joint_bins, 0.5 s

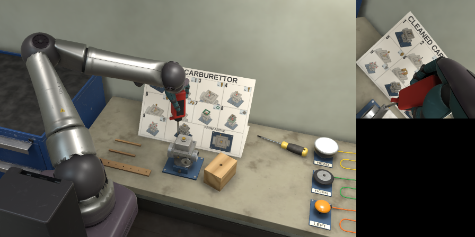R joints -42 63 -85 115 -70 -72 82, 542 -68 270, 8 -4 -100, 96 27 7, 34, tips -1 21 122, 22 67 125, 5 74 126, -13 79 122, -28 68 109. Torso joints 808. Base. Camera -445 -399 1097, 72 23 -65, 30 -95 0

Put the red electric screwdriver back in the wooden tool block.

110 118 91 122 95 138 186 47 126 128 128 128 129 128 128 128 128 128 128 128 128 128 128 128 128 128 128
